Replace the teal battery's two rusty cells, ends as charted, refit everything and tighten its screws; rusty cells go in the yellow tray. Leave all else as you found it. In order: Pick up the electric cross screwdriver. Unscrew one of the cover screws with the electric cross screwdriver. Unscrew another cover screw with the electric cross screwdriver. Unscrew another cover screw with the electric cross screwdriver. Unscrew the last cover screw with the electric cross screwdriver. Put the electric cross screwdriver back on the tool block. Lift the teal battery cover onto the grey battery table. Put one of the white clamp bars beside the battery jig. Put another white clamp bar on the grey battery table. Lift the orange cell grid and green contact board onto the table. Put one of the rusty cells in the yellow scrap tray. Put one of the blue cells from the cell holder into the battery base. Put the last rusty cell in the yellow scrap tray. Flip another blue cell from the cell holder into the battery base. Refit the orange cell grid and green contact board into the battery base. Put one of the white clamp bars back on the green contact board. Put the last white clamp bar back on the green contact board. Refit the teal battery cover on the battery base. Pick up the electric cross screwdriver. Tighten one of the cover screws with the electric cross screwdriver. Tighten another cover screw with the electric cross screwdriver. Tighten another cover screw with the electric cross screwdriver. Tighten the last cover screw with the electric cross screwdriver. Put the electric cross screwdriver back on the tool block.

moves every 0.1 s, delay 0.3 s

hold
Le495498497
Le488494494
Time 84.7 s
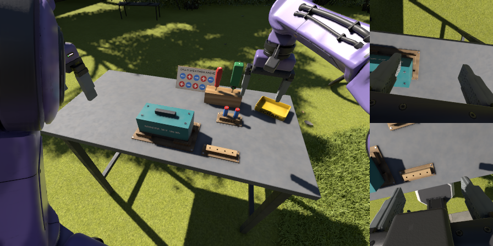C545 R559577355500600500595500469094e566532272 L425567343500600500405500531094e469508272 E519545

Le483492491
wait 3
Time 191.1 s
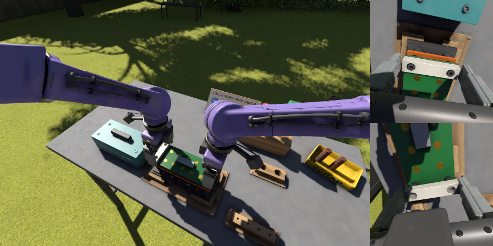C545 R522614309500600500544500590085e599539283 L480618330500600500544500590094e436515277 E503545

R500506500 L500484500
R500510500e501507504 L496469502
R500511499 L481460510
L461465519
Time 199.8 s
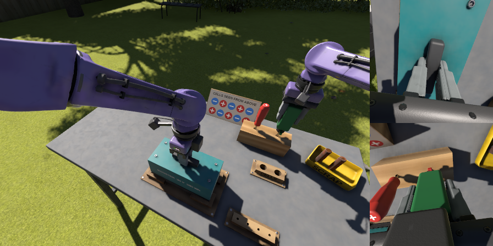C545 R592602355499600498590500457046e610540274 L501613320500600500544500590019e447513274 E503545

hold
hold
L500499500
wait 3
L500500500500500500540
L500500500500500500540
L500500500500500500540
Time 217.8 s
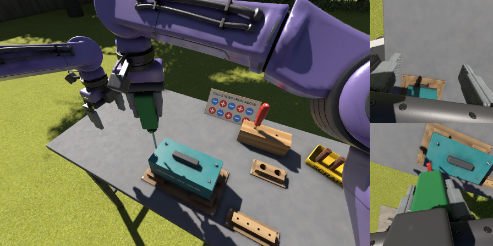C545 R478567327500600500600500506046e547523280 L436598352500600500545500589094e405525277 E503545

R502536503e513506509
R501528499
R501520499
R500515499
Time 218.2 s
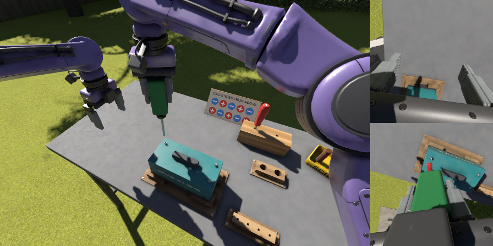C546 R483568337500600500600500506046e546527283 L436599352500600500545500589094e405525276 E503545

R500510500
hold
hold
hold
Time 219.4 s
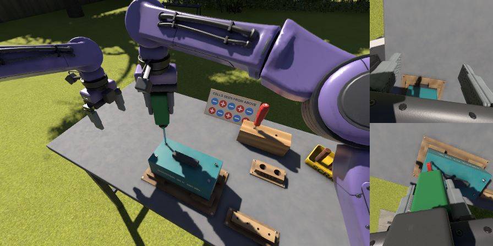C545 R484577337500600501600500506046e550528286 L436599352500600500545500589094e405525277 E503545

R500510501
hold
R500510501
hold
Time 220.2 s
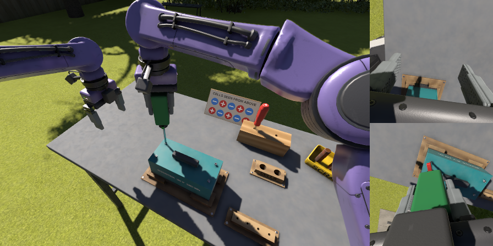C545 R484577338500600501600500506046e550528286 L436598352500600500545500589094e405525277 E503545

R500510501
hold
R500510501
hold
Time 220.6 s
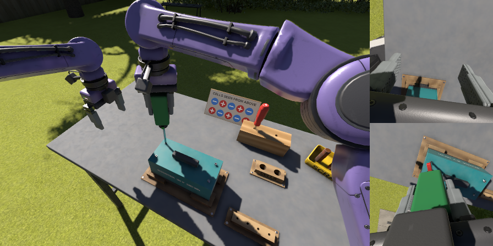C545 R483578338500600501600500506046e549528286 L436598352500600500545500589094e405525277 E503545

R499510501
hold
hold
hold
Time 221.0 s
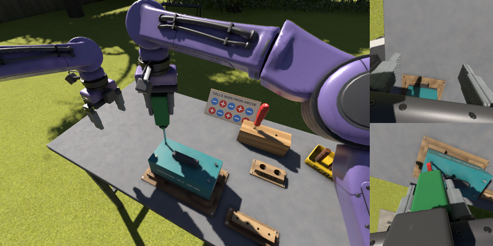C545 R484578338500600501600500506046e550528286 L436598352500600500545500589094e405525277 E503545

hold
R500505501
R500502501499501500500
R500500501499498500500
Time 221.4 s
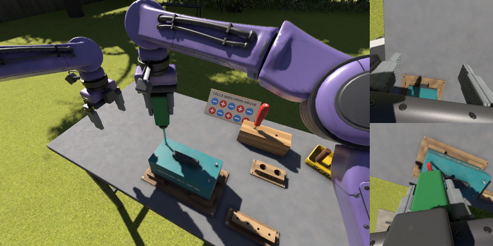C545 R483578338500600501600500508046e549528286 L436598352500600500545500589094e405525277 E503545

R500497500500496500500
R500485500500496500500
R503470497
R517456490
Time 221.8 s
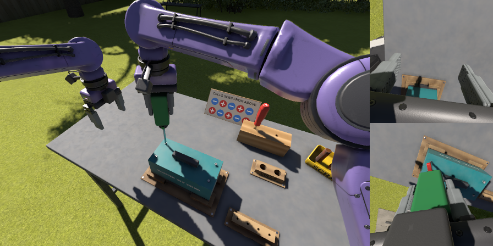C545 R484578337500600500600500508046e549528285 L436599352500600500545500589094e405525277 E503545

R533453481e531477484
R552460473e553473480
R564469467e566476476
R570477464e571480471
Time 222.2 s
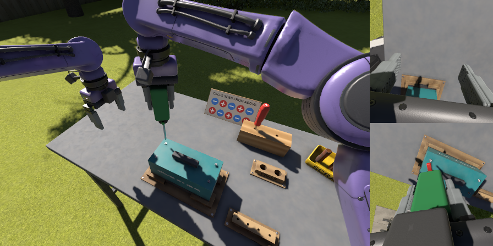C545 R485570336500600500599500511046e549526283 L436599352500600500545500589094e405525276 E503545

R570482464e569486468
R565495466e566495470
R557512470
R539535479
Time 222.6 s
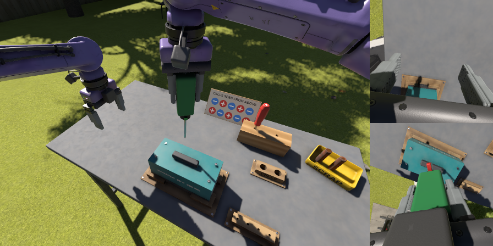C545 R504559327499600501599500511046e569517276 L436598352500600500545500589094e405525276 E503545

R521550489
R506550497e517515509
R500539499
R499526500
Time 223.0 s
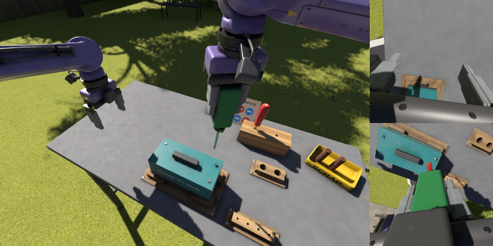C545 R523561317499600501599500511046e590517267 L436598352500600500545500589094e405525277 E503545

R500518499
R501510499
hold
hold
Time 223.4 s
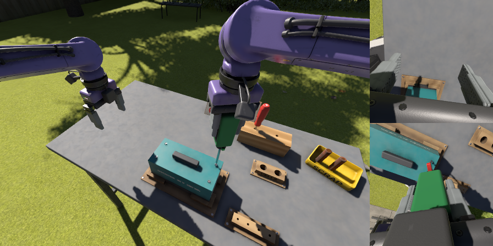C546 R525576316500600500599500511046e595522269 L436599352500600500545500589094e405525276 E503545

R500507501
hold
hold
hold
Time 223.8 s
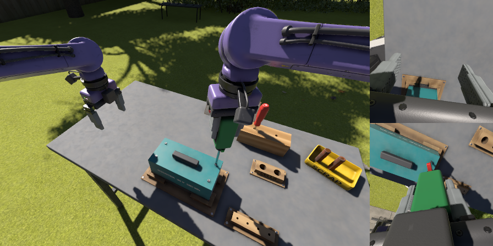C545 R525577316500600501599500511046e595522270 L436599352500600500545500589094e405525277 E503545

R500508501
R500509501
hold
hold
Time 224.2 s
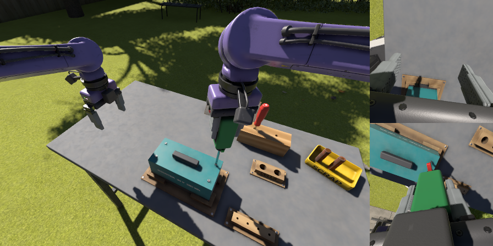C545 R525577316500600501599500511046e595522270 L436599352500600500545500589094e405525277 E503545

R501510501
hold
hold
hold
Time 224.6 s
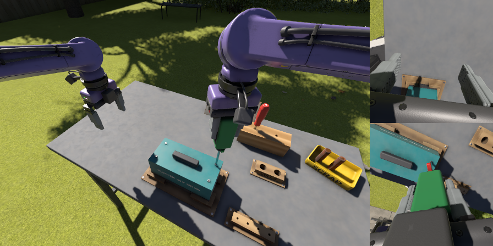C545 R525577316500600501599500511046e595522271 L436599352500600500545500589094e405525277 E503545

hold
R500510501
hold
hold
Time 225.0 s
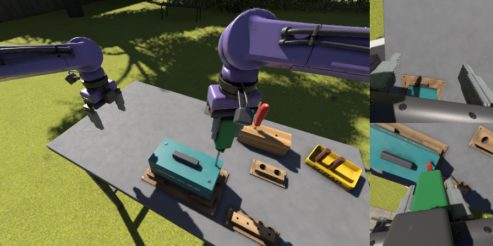C545 R525577316500600501599500511046e595522271 L436599352500600500545500589094e405525277 E503545

hold
hold
hold
R501510501
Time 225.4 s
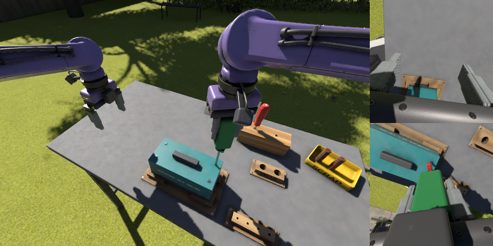C545 R525578316500600501599500511046e595522271 L436599352500600500545500589094e405525277 E503545

hold
hold
hold
hold
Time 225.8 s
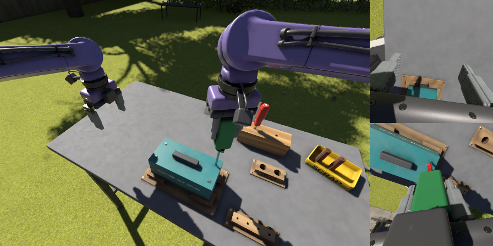C545 R525578316500600501599500511046e595522271 L436599352500600500545500589094e405525277 E503545

hold
hold
hold
R501505501
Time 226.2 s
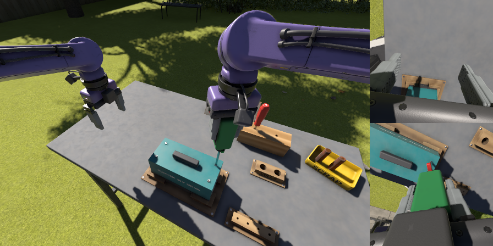C545 R525578316501600501599499513046e595522271 L436599352500600500545500589094e405525277 E503545

R501501501
R501500501499499500500
R501497501499496500500
R500484500e499499499
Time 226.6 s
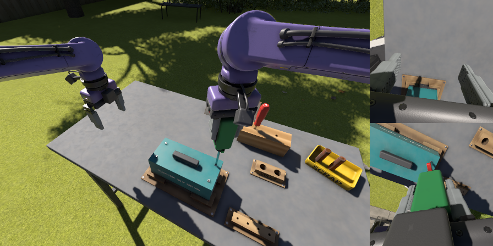C545 R525578316500600501599500513046e595522271 L436599352500600500545500589094e405525277 E503545

R503468501500499500500e497494494
R515454507501506500500e498490488
R531453517500512500500e502491486
R550465528500516500500e510498489
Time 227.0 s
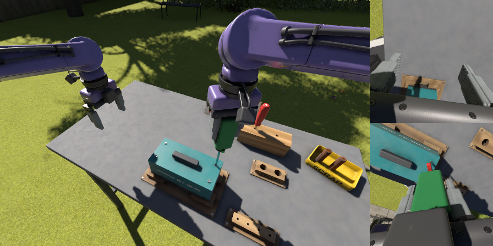C545 R525577316500600500599500516046e595522270 L436599352500600500545500589094e405525276 E503545

R563480537499516500500e515505494
R571491541500516500500e518511498
R573495542500515500500e516512502
R573496541500515500500e512512505
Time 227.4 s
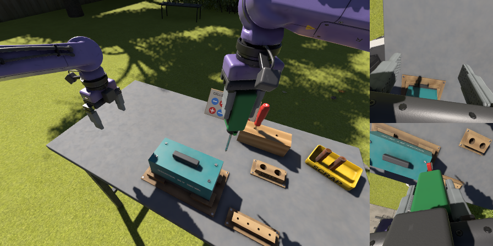C545 R533562321500600500600500506046e596520267 L436598352500600500545500589094e406525277 E503545

R572496541500515499500e506511509
R573496541500516499500e502512513
R572498542500516499500
R570505540500517500500
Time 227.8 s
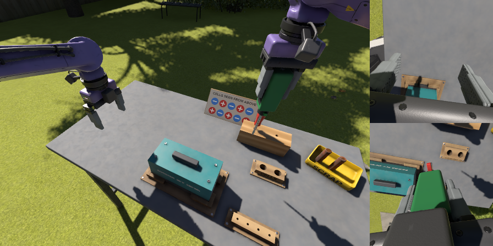C545 R557560335499600499599501488046e601524266 L436599352500600500545500589094e405525276 E503545

R563517536500517500500
R545539525500514499500
R524558513500509499500e520524505
R508561504500505499500
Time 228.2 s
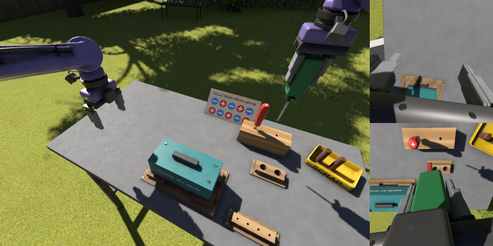C545 R581559349499600499595501469046e601528272 L436598352500600500545500589094e405525276 E503545

R501551500
R499530499
hold
hold
